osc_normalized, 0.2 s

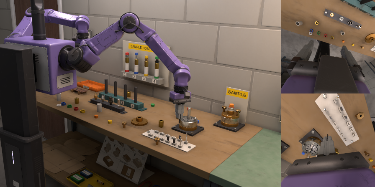R 298 -670 114, 0 -1 -100, -81 58 0, 2. L 359 -4 307, 0 0 -100, 0 -100 0, 94. Base. Camera -957 -1215 646, 81 50 -30, 53 -85 2

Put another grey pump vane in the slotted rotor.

[0.151, -0.018, 0.111, 0.011, -0.001, -0.429, 1.00, 0.000, 0.000, 0.000, 0.000, 0.000, 0.000, -1.00, 0.000, 0.000, 0.000]
